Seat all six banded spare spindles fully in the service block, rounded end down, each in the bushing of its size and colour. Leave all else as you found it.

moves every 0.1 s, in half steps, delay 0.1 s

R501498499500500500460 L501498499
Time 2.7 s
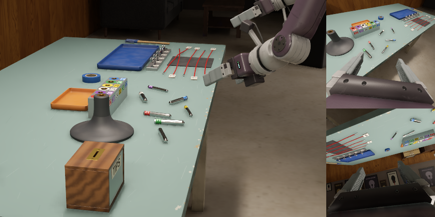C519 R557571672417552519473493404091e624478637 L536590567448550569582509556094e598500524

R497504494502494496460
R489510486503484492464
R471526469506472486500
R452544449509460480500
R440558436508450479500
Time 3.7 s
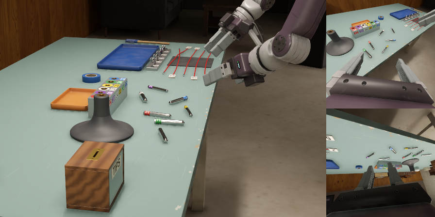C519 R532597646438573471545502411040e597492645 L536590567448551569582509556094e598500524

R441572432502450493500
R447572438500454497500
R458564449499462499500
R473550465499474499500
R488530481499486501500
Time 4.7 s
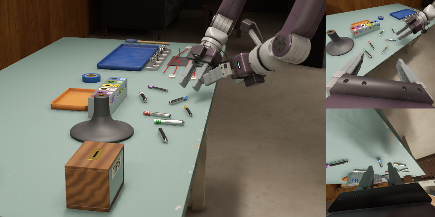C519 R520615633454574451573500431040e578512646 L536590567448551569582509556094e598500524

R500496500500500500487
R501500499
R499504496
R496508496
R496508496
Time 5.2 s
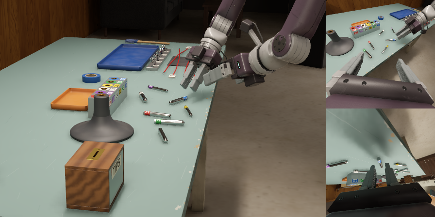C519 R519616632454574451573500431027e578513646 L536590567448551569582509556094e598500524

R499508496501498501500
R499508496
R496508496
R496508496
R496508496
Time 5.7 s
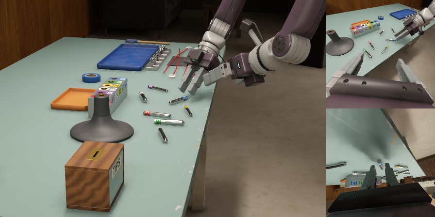C519 R518619632454574451573500432027e576516646 L536590567448551569582509556094e598500524

R497508494
R496508496
R497508497
R496506496
R497506494
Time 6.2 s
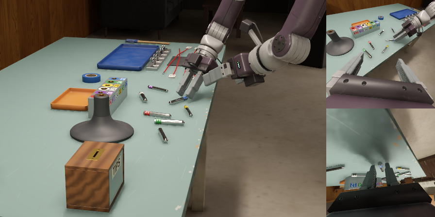C519 R516621630454574451573500432027e575518645 L536590567448551569582509556094e598500524

R497506494
R497504494
R495504494
R503498500
R503498500
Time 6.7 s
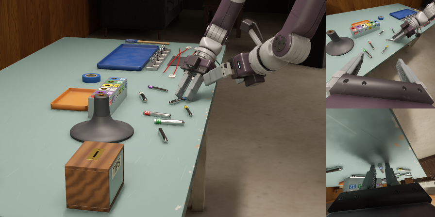C519 R516622630454574451573500432027e574519645 L536590567448551569582509556094e598500524

hold
hold
hold
hold
R501498499500500500473
hold
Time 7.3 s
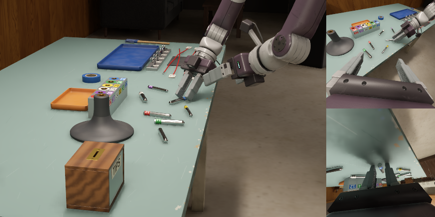C519 R516622630455574451573500432011e574519645 L536590567448551569582509556094e598500524

R500496500
hold
hold
R501498499
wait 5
R504496499
hold
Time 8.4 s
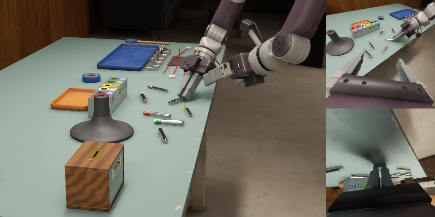C519 R516622630455574451573500432011e574519645 L536590567448551569582509556094e598500524

hold
R501494499500498500500
R501478499501498501500
R500460500506494503500
R493442501517482512500
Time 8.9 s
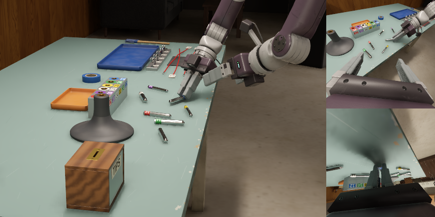C519 R516618630455575451575502434011e576515644 L536590567448551569582509556094e598500524

R483432502528466521500
R470432503539454527500
R459438506546450531500
R453446509549448531500
R453452509549446531500
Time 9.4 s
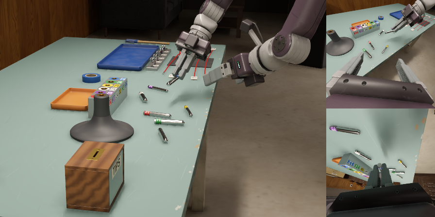C519 R508603632454579459588535469011e579505639 L536590567448551569582509556094e598500524

R450456508550446533500
R447460508550448533500
R446466510551448531500
R446468510551448531500
R446472510553450530500
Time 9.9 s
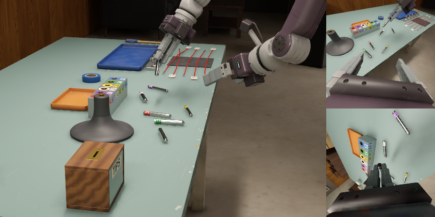C519 R493593635448582474571558541011e577505634 L536590567448551569582509556094e598500524

R445474508553450530500
R442478508554452528500
R440482510556452530500
R442486508556452530500
R443492510557454529500
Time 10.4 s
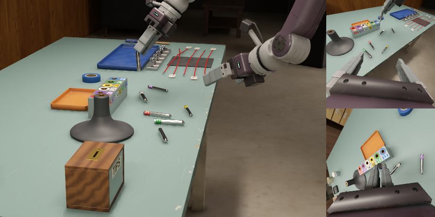C519 R477588637437576488527537589011e573510631 L536590567448551569582509556094e598500524

R446498507554460526500
R452506504549466523500
R465510503536476518500
R477514502525484512500
R490510501511492506500
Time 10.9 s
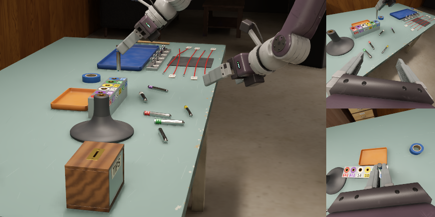C519 R465590639426567497496501600011e569519630 L536590567448551569582509556094e598500524

R500504500
hold
hold
R503500500500500500500
hold
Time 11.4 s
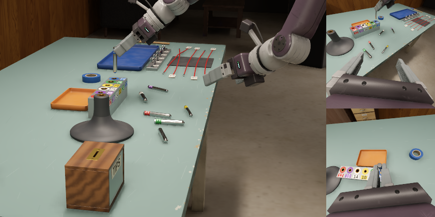C519 R465591639426567497495500600011e569520630 L536590567448550569582509556094e598500524

R501502499
R502506496
R500512497
R499514496
R500512497
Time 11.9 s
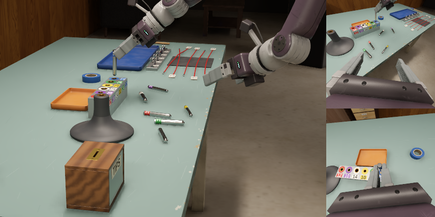C519 R464594638426567497495500600011e568522629 L536590567448550569582509556094e598500524

R501512499
R501514499
R501520499
R503526500
R503532500
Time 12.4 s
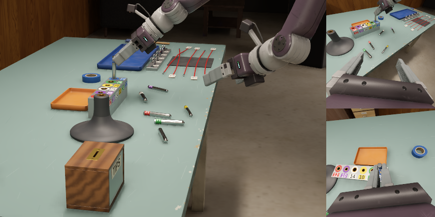C519 R464600638426567497495500600011e567526629 L536590567448550569582509556094e598500524

R503532500
R503534500
R503532500
R503528500
R503520500
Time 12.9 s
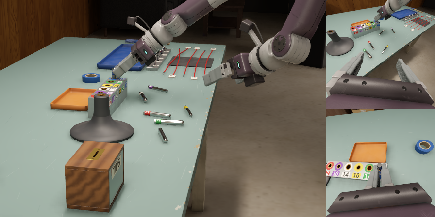C519 R464608638426567497495500600011e567534630 L536590567448550569582509556094e598500524

R504522499
hold
R504520499
hold
R506516500
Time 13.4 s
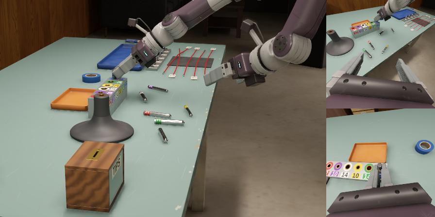C519 R464608638424565497495500600011e567535630 L537590567448550569582509556094e598500524

hold
hold
R504514499500500497500
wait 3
R503502500499500499500
R504506499500500497512
hold
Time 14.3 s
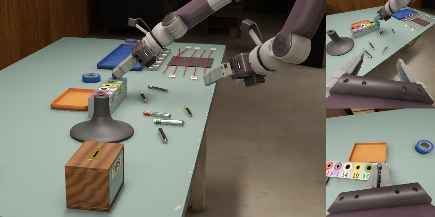C519 R464608638425566497495500600020e567535630 L536590567448550569582509556094e598500524

R504504499
hold
hold
hold
R516490499
R528476498500496497500
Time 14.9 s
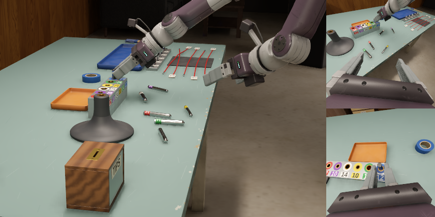C519 R466607638425566497495500600023e568534629 L536590567448551569582509556094e598500524

R550460492504478493500
R570456478512456489517
R584468464515440486500
R589486454515430483500
R589502449513424485500
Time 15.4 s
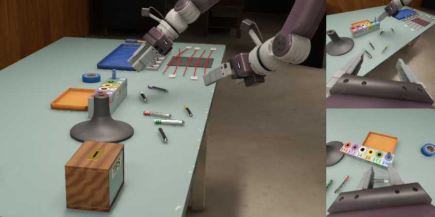C519 R484600630440575473451492587040e576520632 L536590567448550569582509556094e598500524

R588510445509422486500
R588516445505422487500
R586518446503420489500
R586526446499420490500
R585532447495422491500
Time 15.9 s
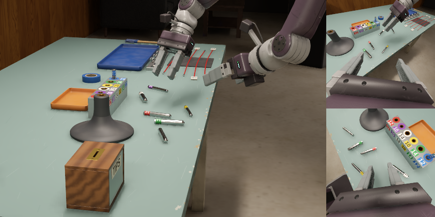C519 R506606615477580445406496534040e576520633 L536590567448550569582509556094e598500524

R579542453490424493500
R571548458489430494500
R549546470487448495500
R529538484492466497500
R514522492496484498500
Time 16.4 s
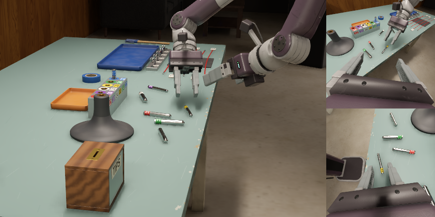C519 R518616608507575435401500489040e570534633 L536590567448551569582509556094e598500524

hold
hold
hold
R501498501500500500487
R499502501
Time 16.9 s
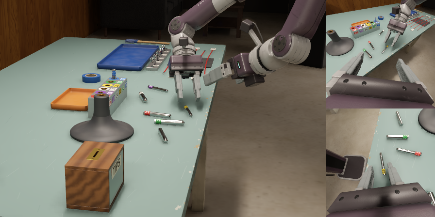C519 R519617608509575434401500487028e570535633 L536590567448550569582509556094e598500524

R496504501499498501500
R493506501499496501500
R494506503
R499508501
R501508499
